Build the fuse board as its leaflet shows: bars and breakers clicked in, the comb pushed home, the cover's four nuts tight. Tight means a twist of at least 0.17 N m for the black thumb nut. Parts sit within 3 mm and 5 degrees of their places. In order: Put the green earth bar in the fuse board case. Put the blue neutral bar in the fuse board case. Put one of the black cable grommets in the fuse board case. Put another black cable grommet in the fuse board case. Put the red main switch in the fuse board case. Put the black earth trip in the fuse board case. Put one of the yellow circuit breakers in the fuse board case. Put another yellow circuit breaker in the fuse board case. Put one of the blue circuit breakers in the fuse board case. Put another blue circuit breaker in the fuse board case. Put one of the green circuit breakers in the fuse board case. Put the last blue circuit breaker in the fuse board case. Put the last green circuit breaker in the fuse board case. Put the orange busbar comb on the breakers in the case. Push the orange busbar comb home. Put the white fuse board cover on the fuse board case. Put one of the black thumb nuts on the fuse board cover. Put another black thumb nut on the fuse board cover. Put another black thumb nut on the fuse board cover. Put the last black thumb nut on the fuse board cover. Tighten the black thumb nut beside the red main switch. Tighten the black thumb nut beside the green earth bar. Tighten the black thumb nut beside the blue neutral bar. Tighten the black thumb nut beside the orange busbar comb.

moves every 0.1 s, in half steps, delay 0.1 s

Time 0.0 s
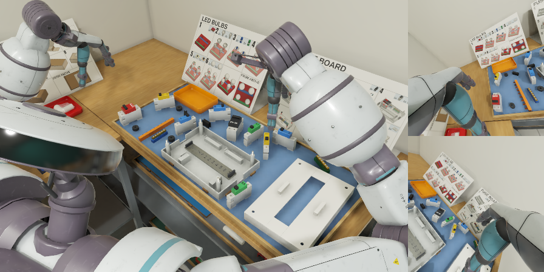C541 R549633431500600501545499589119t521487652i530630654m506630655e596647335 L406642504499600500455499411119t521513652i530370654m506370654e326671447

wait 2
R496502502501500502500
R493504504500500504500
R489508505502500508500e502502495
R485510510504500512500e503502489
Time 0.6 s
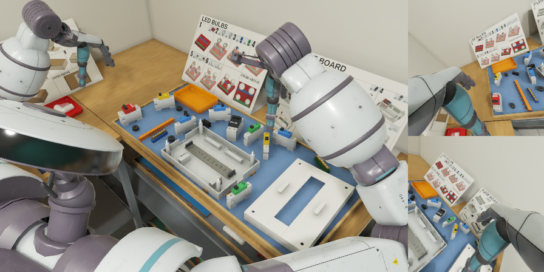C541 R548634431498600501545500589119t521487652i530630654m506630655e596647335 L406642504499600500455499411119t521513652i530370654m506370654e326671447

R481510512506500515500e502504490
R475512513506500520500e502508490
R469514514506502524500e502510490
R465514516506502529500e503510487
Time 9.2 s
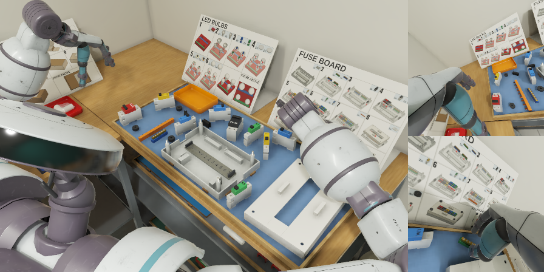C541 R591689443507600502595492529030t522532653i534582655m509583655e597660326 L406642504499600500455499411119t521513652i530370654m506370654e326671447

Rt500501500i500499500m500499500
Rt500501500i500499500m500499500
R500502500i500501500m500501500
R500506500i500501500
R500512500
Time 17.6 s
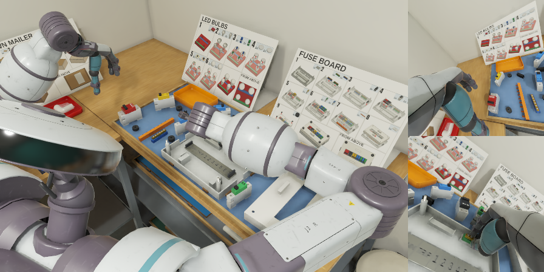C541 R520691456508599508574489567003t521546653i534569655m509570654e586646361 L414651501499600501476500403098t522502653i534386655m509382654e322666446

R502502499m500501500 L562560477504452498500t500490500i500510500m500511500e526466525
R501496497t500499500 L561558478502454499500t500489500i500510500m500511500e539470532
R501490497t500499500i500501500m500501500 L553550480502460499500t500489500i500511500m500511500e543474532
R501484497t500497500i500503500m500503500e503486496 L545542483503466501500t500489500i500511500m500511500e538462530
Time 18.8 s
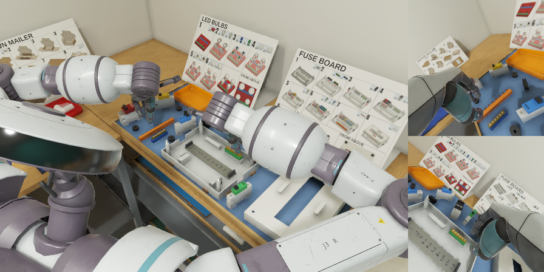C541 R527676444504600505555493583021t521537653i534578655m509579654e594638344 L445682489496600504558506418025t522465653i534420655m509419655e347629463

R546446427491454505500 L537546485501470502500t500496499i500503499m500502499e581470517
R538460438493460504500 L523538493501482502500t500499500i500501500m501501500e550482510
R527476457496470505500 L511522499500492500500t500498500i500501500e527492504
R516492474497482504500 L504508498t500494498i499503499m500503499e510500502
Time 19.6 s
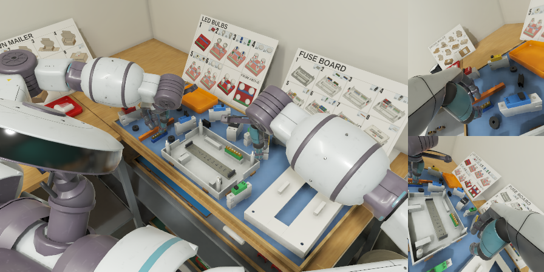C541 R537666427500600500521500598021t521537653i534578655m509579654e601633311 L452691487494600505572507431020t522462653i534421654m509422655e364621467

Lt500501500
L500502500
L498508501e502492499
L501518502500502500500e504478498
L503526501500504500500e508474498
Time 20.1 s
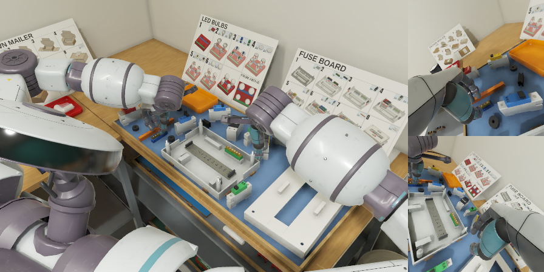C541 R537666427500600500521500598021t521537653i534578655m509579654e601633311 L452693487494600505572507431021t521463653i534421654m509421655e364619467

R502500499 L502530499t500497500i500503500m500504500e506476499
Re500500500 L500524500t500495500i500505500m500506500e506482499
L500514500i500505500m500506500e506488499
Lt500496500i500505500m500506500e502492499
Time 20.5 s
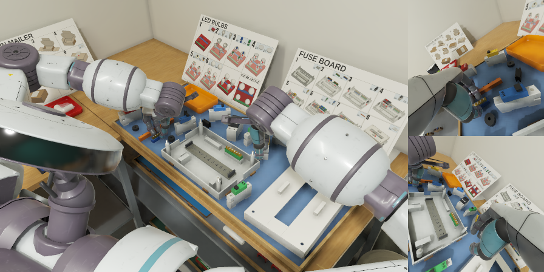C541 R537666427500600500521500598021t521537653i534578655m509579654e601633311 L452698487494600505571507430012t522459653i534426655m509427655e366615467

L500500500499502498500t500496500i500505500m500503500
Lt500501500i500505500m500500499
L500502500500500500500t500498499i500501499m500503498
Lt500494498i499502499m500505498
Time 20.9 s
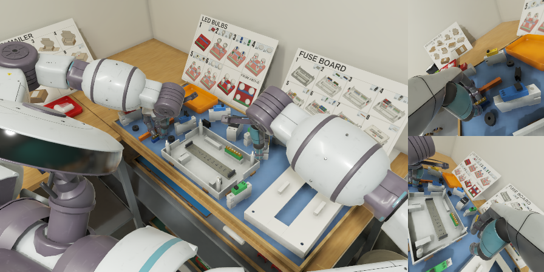C541 R537666427500600500521500598021t521537653i534578655m509579654e601633311 L452698487495600505571507429010t522459653i534429655m509429654e366614466

Lt500493498
L500496500
L500486500e503480496
L500470500m499503499e503458492
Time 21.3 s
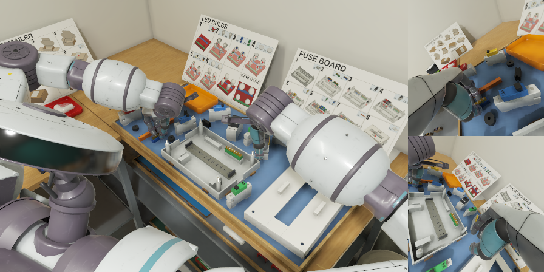C541 R537666427500600500521500598021t521537653i534578655m509579654e601633310 L452697487495600504571507430006t522456652i533429655m510431654e366613466

L500448500i500503499e501450488
L501434497t500495499m499503499e494454488
L502428499500502500500t501494499
L512436496498512501500t501492498i499503498m500504498
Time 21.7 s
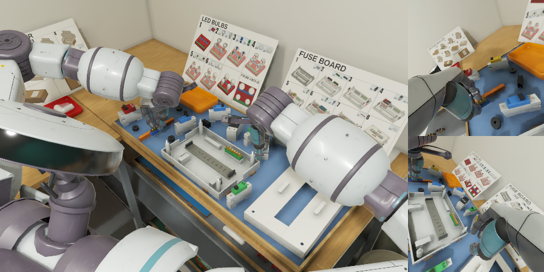C541 R537666427500600500521500598021t521537653i534578655m509579654e601633311 L453685487495600505570507429005t521456653i534430654m509431654e365603464

L529452492498528501500t501491497i499504498m500505498
L549470486500546500500i499505499e504478494
L567486481500564500500t501490497i499505499m499506498e503486496
L578496478499574498500t501489497i499506498e496508502
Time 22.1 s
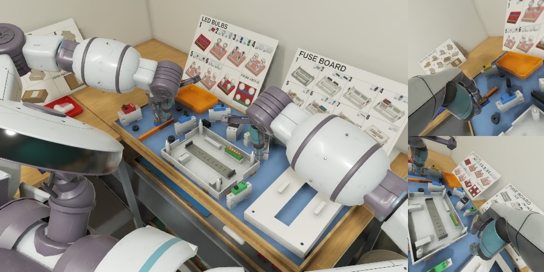C541 R537666427500600500521500598021t521537653i534578655m509579654e601633311 L460677485496600505550507414004t522455652i533430654m509431654e365600463

L585500477499580498500t501488497m500506497e493516504
L586502479497580499500e495512503
L586500479499580498500e492510502
L585498477498582496500e492516502
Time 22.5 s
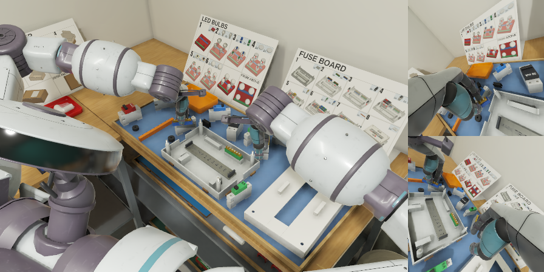C541 R537666427500600500521500598021t521537653i534578655m509579654e601633310 L479677480497600505495505400003t522455653i533430654m509432654e366601463

L585500477498582496500e495516503
L579504479498576496500e498520505
L570516482498566496500e508524507
L553530489498548496500e509528509
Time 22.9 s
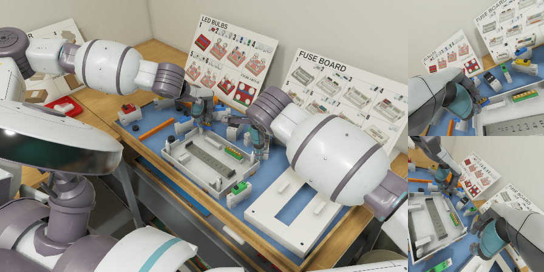C541 R537666427500600500521500598021t521537653i534578655m509579654e601633310 L496678475500600505442504419003t522455653i533430654m510432654e367603464

L530548493498528496500e507534510
L513554498498514496500e502532508
L502544499t501488496m499507497
L500528500
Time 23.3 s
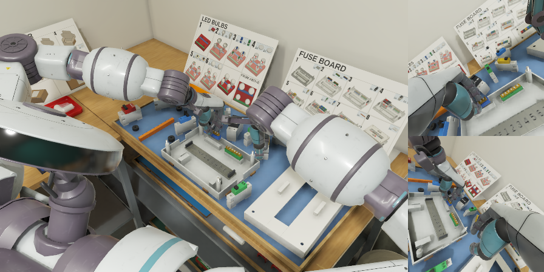C541 R537666427500600500521500598021t521537653i534578655m509579654e601633310 L502687474501600504427504431003t522455653i533430654m510432654e369608466

hold
hold
L499500498
hold
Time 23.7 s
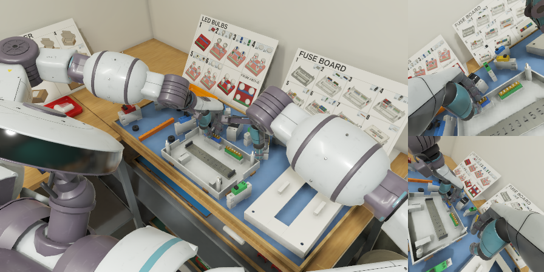C541 R537666427500600500521500598021t521537653i534578655m509579654e601633311 L502689474502600504428504431003t522455653i533430654m509432654e369611466

L500500500503502501500
L501500497505506502500
L500502496505506502500
L499504498
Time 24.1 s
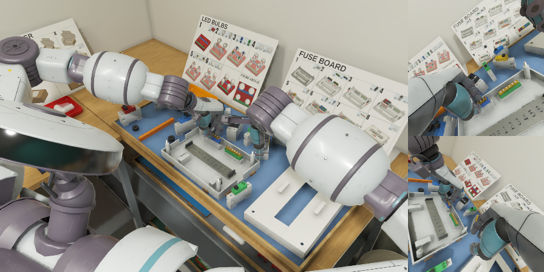C541 R537666427500600500521500598021t521537653i534578655m509579654e601633311 L502690474501600506425505434003t522455653i533430654m509432654e369611466

L500508500503502501500
L499512503
L498512501500500500500
L498510501
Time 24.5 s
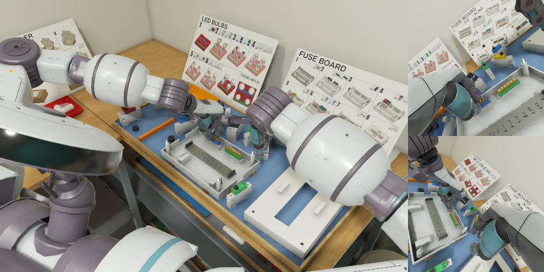C541 R537666427500600500521500598021t521537653i534578655m509579654e601633311 L502692474501600507425506434003t522455653i533430654m509432654e369612467

L502506499
L504504498
hold
L500504500
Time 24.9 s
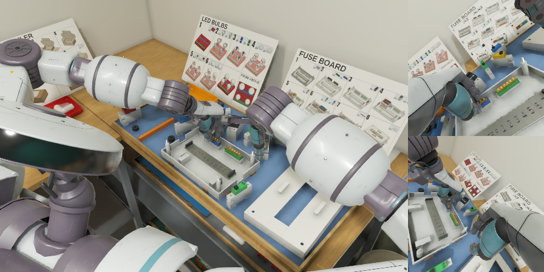C541 R537666427500600500521500598021t521537653i534578655m509579654e601633311 L502693474501600508425506434003t522455653i533430654m509432654e369613467

L498506501
L498508501
L498512501
L500516500
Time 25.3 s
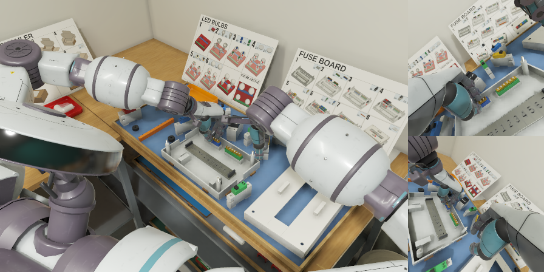C541 R537666427500600501521499598021t521537653i534578655m509579654e601633311 L502693474502600508425506434003t522455653i533430654m509432654e369613467

L500514500
L500506500e502492499
L500500500e504490498
L500498500
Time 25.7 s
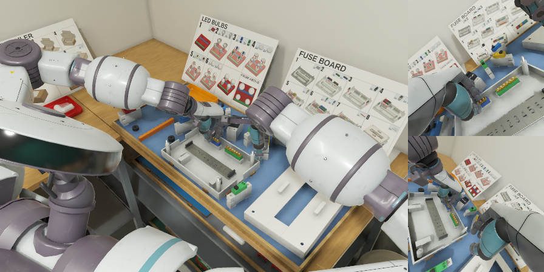C541 R537666427500600500521500598021t521537653i534578655m509579654e601633311 L502693474501600508425506434003t522455653i533431654m509432654e370612467

L500496500
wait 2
L500502500
L500508500
L499510498
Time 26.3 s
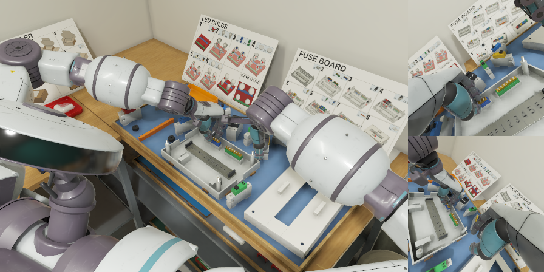C541 R537666427500600500521500598021t521537653i534578655m509579654e601633311 L502693474501600508425506434003t522455653i533431654m509432654e370612467

L500512500t500491497i500504499m499505497
L500510500t500497499i500501500m500502499
L498506501t501500500i500499500m500499500
L497502499t500501500
L499496498t499500500
L500484500t500501500
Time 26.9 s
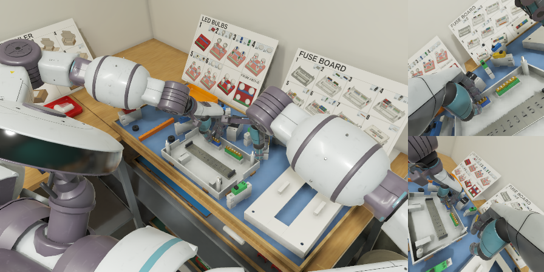C541 R537666427500600500521500598021t521537653i534578655m509579654e601633310 L502693474501600507425506434006t522456653i534429654m509430654e369613467

L500466500t500502500i500498500m500498500
L497442504500502500500t500506500i500494500m500493500e491468491
L492428511500506500500t500509500i500490500m500488500e482458487
L481432532498516501500t500508500i500491500m500490500
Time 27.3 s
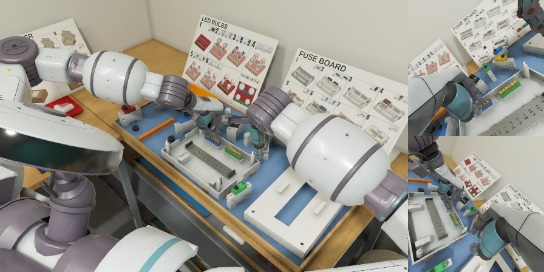C541 R537666427500600500521500598021t521537653i534578655m509579654e601633310 L501684474501600507424506435015t521460653i534425654m509426654e367607465

L467452553496526502500
L453476576495534503500
L448492587494540501500
L446500591496542500500e454532494
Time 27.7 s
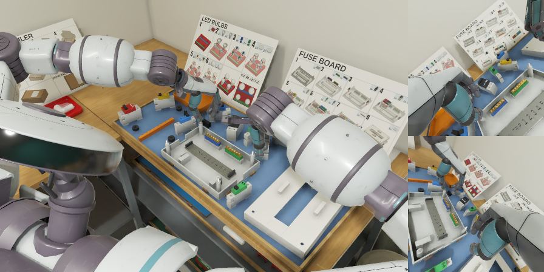C541 R537666427500600501521499598021t521537653i534578655m509579654e601633310 L494675487501600505412503452028t521467653i534418654m509418654e355608463

L446500588496542502500e467532497
L448502587496540502500e484542504
L447506590495542503500e495550507
L452516581497538504500e510544511
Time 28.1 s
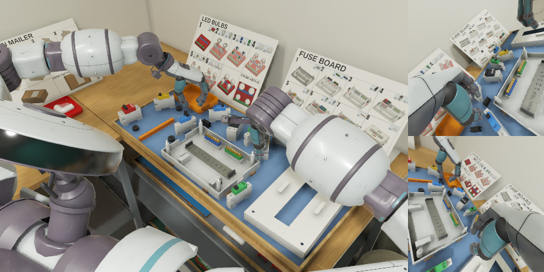C541 R537666427500600501521499598021t521537653i534578655m509579654e601633310 L482675505501600502402501481029t521467653i534418654m509418654e350617463

L465536559499528503500e512542510
L480550535499518503500e514534509
L492560515e510528506
L497560504e501522502
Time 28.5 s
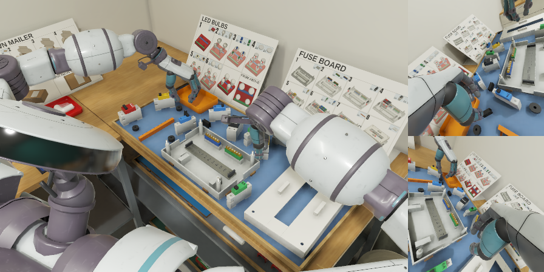C541 R537666427500600500521500598021t521537653i534578655m509579654e601633310 L475684516500600500400500499029t521467653i534418654m509418654e352625465

L500544500
L500528500
L500510500
hold
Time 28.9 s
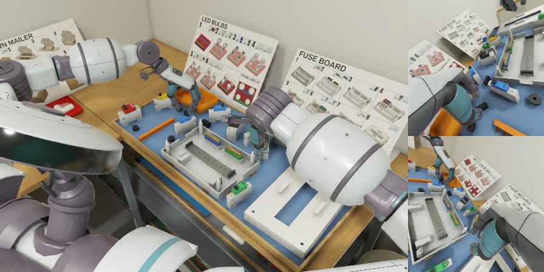C541 R537666427500600500521500598021t521537653i534578655m509579654e601632310 L475692516499600500400499499029t521467653i534418654m509418654e353627465

hold
L500506500
L500516500
L500528500500498500500
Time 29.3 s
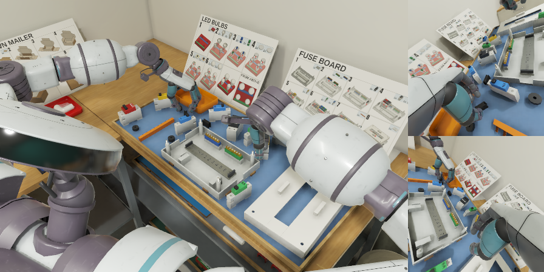C541 R537666427500600500521500598021t521537653i534578655m509579654e601632310 L475693516499600500400499499029t521467653i534418654m509418654e352627465

L500532500t500499500m500501500
L500530500t500496500i500503500m500505500
L500520500
L500512500t500496500i500504500m500505500
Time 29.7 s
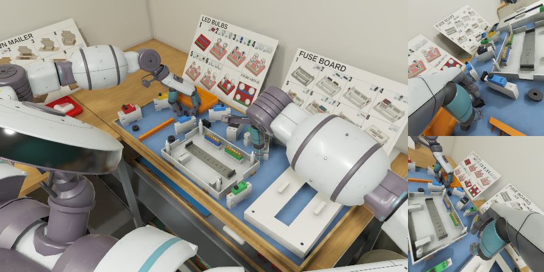C541 R537666427500600500521500598021t521537653i534578655m509579654e601632310 L475699516499600500400499498022t522464653i534420654m509422654e352631465

Lt500497500i500504500m500505500
Lt500497500i500504500m500505500
Lt500497500i500504500m500505500
Lt500497500i500504500m500505500
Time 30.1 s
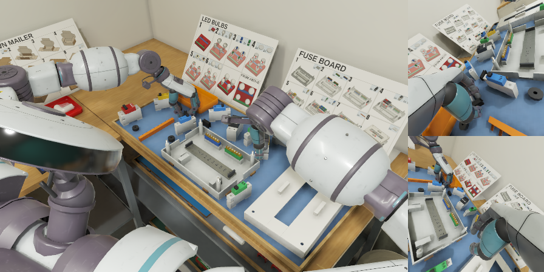C541 R537666427500600500521500598021t521537653i534578655m509579654e601632310 L475700516499600500400499498014t522460653i534424654m509427654e352631465

Lt500497500i500504500m500505500
Lt500501500i500504500m500501500
Lt499500500i500499500m500501499
L500498500t500493498i499501499m499504498
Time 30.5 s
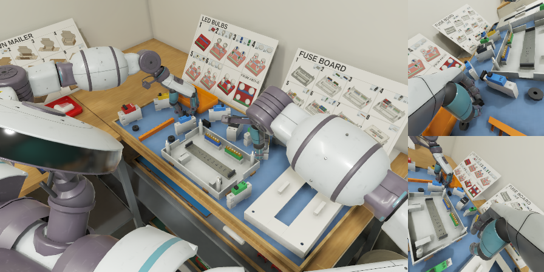C541 R537666427500600500521500598021t521537653i534578655m509579654e601632310 L475700516499600500400499498011t522460653i534428655m509430655e352631465

L500490500t501486496i499505498m499506497e500490500
L500478500t502483495i499508498m499508497e496482497
L500460500
L500442500m499509496
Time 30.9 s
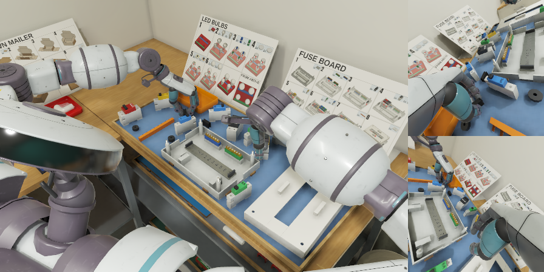C541 R537666427500600500521500598021t521537653i534578655m509579654e601632310 L475695516499600500400499498007t522457653i534428654m509431655e352628465

L500434500
L499432498e495470496
L500436491500506500500e498470496
L500442478498514501500e498478496
